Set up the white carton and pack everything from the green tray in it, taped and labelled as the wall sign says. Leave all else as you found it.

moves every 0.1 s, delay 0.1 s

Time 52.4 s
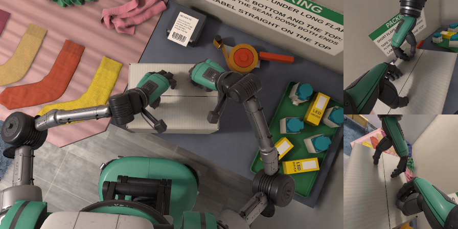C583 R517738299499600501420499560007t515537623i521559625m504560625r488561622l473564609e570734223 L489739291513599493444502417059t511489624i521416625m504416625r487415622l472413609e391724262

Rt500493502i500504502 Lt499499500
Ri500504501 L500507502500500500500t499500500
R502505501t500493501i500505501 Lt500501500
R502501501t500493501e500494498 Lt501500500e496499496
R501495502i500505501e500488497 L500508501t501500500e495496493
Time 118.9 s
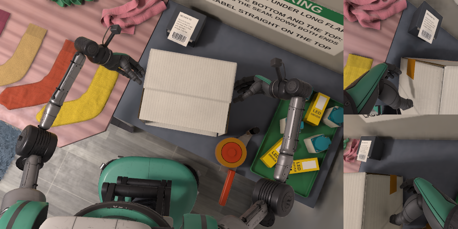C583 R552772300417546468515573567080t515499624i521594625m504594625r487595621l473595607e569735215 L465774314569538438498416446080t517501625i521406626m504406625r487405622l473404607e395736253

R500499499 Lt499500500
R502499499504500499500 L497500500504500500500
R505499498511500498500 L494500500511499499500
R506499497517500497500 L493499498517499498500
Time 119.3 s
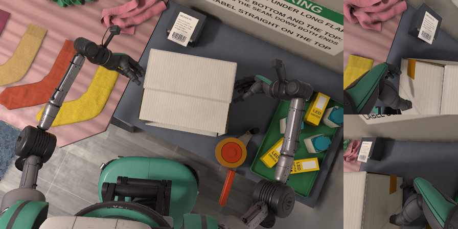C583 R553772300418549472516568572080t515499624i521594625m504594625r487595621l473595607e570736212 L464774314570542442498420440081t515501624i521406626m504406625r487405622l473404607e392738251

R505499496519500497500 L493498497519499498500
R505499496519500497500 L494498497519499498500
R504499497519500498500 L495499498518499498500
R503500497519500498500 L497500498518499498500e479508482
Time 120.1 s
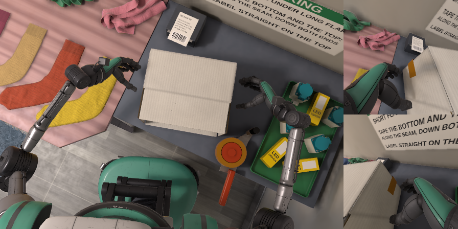C583 R556772298423563505520517597080t515499624i521594625m504594625r487595621l473595607e570744190 L462774313572563472496464407080t515501624i521406626m504406625r487405622l473404607e375746236

R500501496519500497500 L500500497519500498500
R499501497518500497500 L501500498518500497500
R499501497518500497500 L501500498518500497500
R499501497519500497500 L501500498519501498500
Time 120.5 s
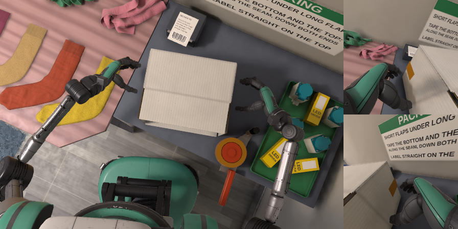C583 R556772297425563522520489597080t515499624i521594625m504594625r487595621l473595607e563750183 L462774313574566490494492401080t515501624i521406626m504406625r487405622l473404607e372749228

R499501497519500497500 L501501497519501498500
R498502497519500497500 L501502497519501497500
R498502498519500497500 L501502497518501497500
R499502498519500497500 L500502498518501497500
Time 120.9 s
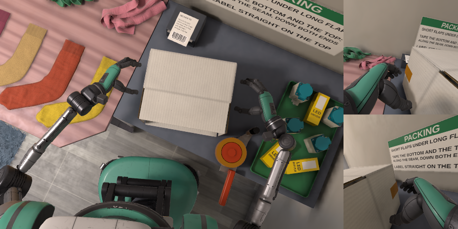C583 R555773297428557540519461590080t515499624i521594625m504594625r487595621l473595607e552757180 L463775312576565507492520402080t515501624i521406626m504406625r487405622l473404607e370752221

R499502498519500497500 L500502498519501497500
R500503498519501497500 L499503498519502497500
R500502498519500497500 L499503498518502497500
R500502499514500497500 L498502499514501497500
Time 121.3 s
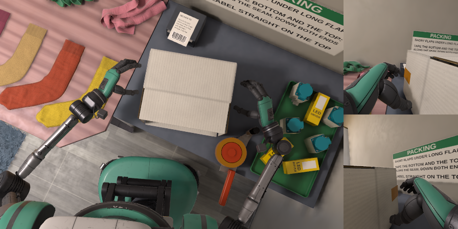C583 R556773296431547555517436575080t515499624i521594625m504594625r487595621l473595607e542763183 L462775311579557522491546412080t515501624i521406626m504406625r487405622l473404607e367752218

R500501500507500498500 L499502499507501498500
hold
hold
hold
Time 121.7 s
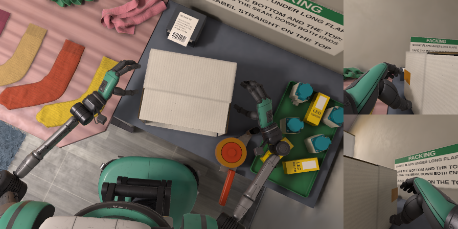C583 R556773297432544558516432571080t515499624i521594625m504594625r487595621l473595607e540763184 L462776311580555525491552415080t515501624i521406626m504406625r487405622l473404607e366751218

hold
hold
R500499499
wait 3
R489500502 L511499498
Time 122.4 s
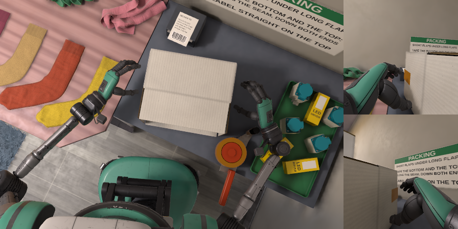C583 R556773296432544558516432571080t515499624i521594625m504594625r487595621l473595607e540763184 L462776311580555525491552415080t515501624i521406626m504406625r487405622l473404607e366751218

R478500503 L522499497
R479501503 L521500496
R486499502 L514499497
R493494501499500500500 L507494498
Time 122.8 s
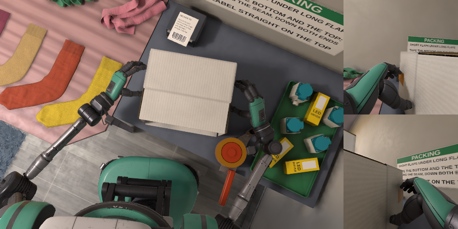C583 R549773297432544558516432571080t515499624i521594625m504594625r487595621l473595607e537764183 L469776310580555525491552415080t515501624i521406626m504406625r487405622l473404607e372755217

R496489500497500501500 L503489499498500500500
R497485500491500502500 L502485498491500501500i502500500
R497484500485499503500t504501501i502500501e526489487 L502484497485500502500t503499500
R498485499482498503500t505501501 L502485497482500503500
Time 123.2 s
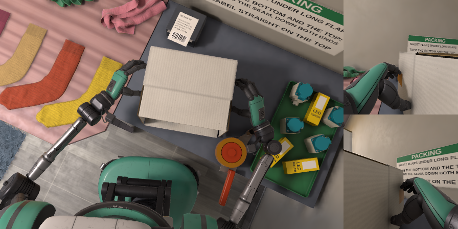C583 R548768297431550552518442579080t512499624i520594625m504594625r487595621l473595607e542762179 L470771310579559518490541409081t513501624i519406626m504406625r487405622l473404607e375757216

R498487499481499503500 L503486497481500503500t504500500i503500499
R498489500481499503500t506500500 L503488497481499503500t505500500
R497490501481499503500i502500500 L502490497481499503500i503501500
R497493501481499503500t506500500 L502492497481500503500i503500500
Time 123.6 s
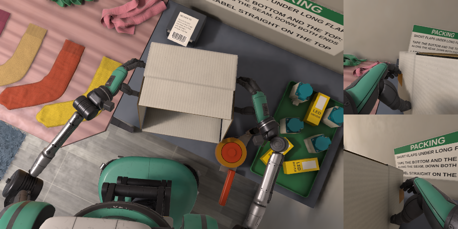C583 R548764296429558539519463591080t513500625i520595626m504594625r487595621l473595607e552757177 L470767309576565504491518402081t513501624i520406625m504406625r487405622l473404607e377757219

R497494501481499504500i502499500 L502494498481500502500t505499501i503501501
R497496501481499504500t507500500 L503496498481500502500t506499501
R497498501481499503500i502499500 L503497498481500502500
R497500501481499503500 L503499498481500502500
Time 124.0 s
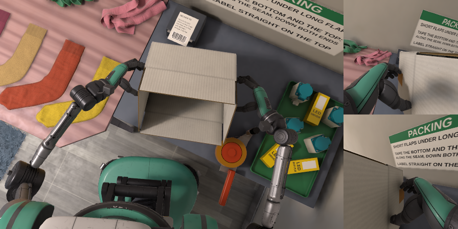C583 R548763296425564519519493598080t513499624i521595626m504594625r487595621l473595607e566747181 L470765308573566484492486401081t514501624i521405625m504406625r487405622l473404607e380754228

R497501502480499503500t507500501i503499500 L504501498481500502500t506499500
R497503502480499503500t508500501 L504503498481500503500
R497504502481499503500 L504504498481500503500t507499500
R497506501481499503500t508501500i502499500 L504506498481499502500
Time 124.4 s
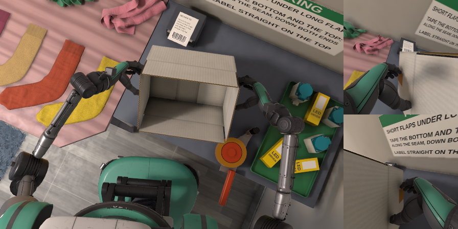C583 R548764296423563500517521596080t514499625i521594625m504594625r487595621l473595607e572741189 L469766307571562467494459409081t514501624i521405625m504406625r487405622l473404607e385751235

R496507501481499503500 L503508498481499502500i502502500
R496509501481499503500 L504509498481500502500i502502501
R497511502481500503500 L504510498481500502500
R497513502480500502500 L504513498481499502500t507499501i502503501
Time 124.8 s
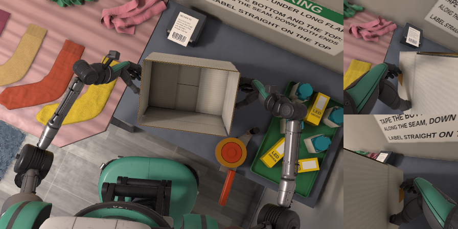C583 R548768296420558482515547587080t515499624i521595625m504594625r487595621l473595607e574737199 L469770307570553452497435424080t514500624i521404626m504406625r487405622l473404607e390748241

R496514502480499502500t507501500 L504514498482499502500
R496515502481499502500 L504515498482499502500t507500501
R496516502482500502500 L504516498482500502500i501503500
R496517501488500502500i501498501 L504517498488500501500t507499500
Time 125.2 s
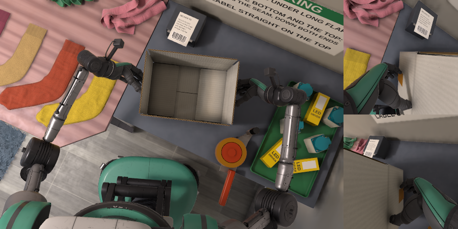C583 R548774296419548466512570570081t515499624i522595625m504594625r487595621l473595607e571736211 L469777306569540440500417444080t515501625i521405626m504406625r487405622l473404607e396745246

R497515501495500501500 L502514498495500501500t502498500i500501500m500501500r500504500l500504502
R505505499 L495505499t501493501i500503501m500502501r500505500
R512496498i500498500 L488496500m500502500
R512495498t502501501 L488495500t500496500i500502500r500497500l500497499
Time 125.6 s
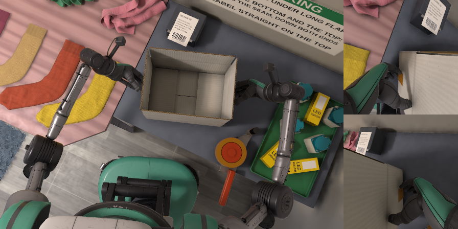C583 R549777296419546464511573567079t520500624i523593626m504594625r487595621l473595607e569736214 L467780306569538438500415448076t516497625i521407626m504407626r487409622l473408608e397745246

Rt495500501i499501500 Lt499505499i500498499m500498500
R501499500t494499500 L499500501t499506499m500498500
Ri499501500
R503499500500499499500t498500500i499498500m500498500r500497500l500498501
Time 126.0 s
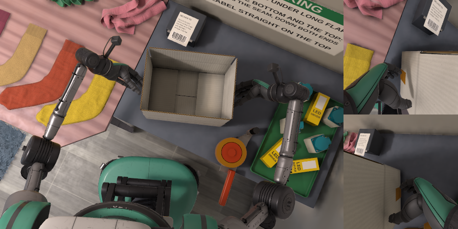C583 R552776296419546464512573567080t516499625i521594626m504594625r487595621l473595607e570735214 L465779306569538439501415448079t515500625i521406625m504406625r487405622l473404607e395744246

R515496503502497493500t499501500i499500500m500499500
R529492507504495487500t500511501i500496501m500497500
R538487508505493484500t499503500i500498500
R542484508506493484500t500507501i500496500m500497500
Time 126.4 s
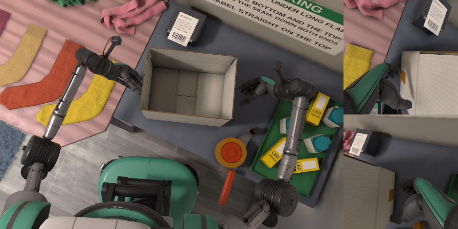C583 R560775298427557462517569571073t515504625i521592626m504592625r487592621l473593608e571732216 L465779306569538439501415448080t515501625i521406625m504406625r487405622l473404607e395744246

R543482508506493484500t500497499i500502499m500499500
R544481507506493484500t500499500i500502500
R544481506506493483500t500506500i500497500m500497500
R544483506505493483500t500499500i500499500m500499500
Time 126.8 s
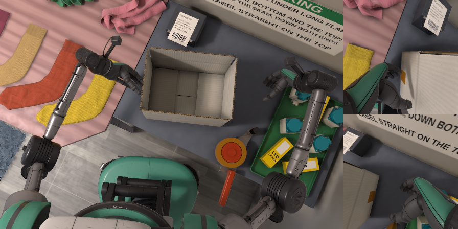C583 R582767302450578461525555579070t515505625i521591626m504590626r487592621l473593608e574722221 L465779306569538439501415448080t515501625i521406625m504406625r487405622l473404607e395744246

R544487505505493484500t500504500i500497500m500499500
R542492504506493484500t500495499i500502500m500502500
R540500503506493483500
R537507502506493483500
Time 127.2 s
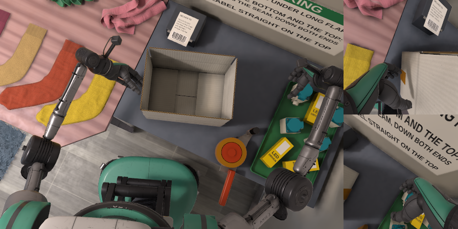C583 R601764304474590464528542586071t515505625i521591626m504590626r487592621l473593608e575717223 L465779306569538439501415448080t515501625i521406625m504406625r487405622l473404607e395744246

R534518500506493484500
R529525499505493485500
R517518499503496490500
R505507500
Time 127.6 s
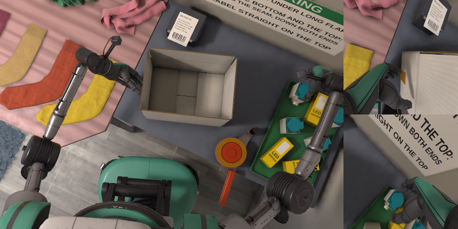C583 R614772304495595469527531591073t515503624i521591626m504591625r487592621l473593608e576719220 L465779306569538439501415448080t515501625i521406625m504406625r487405622l473404607e395744246

hold
hold
hold
hold
Re503496498
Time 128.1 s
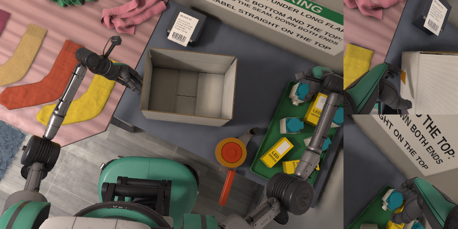C583 R614772304496595470528530591073t515503624i521591626m504591625r487592621l473593608e576719220 L465779306569538439501415448080t515501625i521406625m504406625r487405622l473404607e395744246

Re505491497
Re506489497
Re505489497
Re504489498
